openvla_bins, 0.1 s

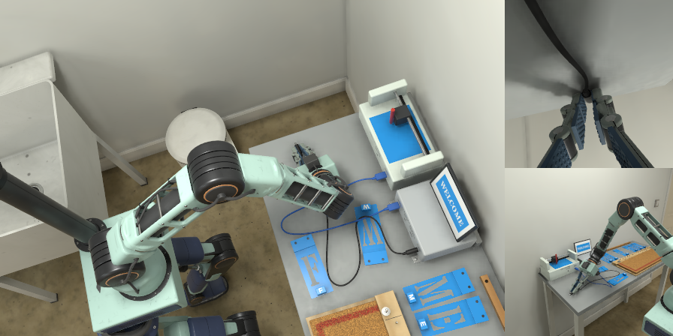R 132 -45 1402, -19 -42 89, -91 42 0, 11. Camera 1301, -18 -38 -91

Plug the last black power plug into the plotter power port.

127 126 122 130 131 136 0
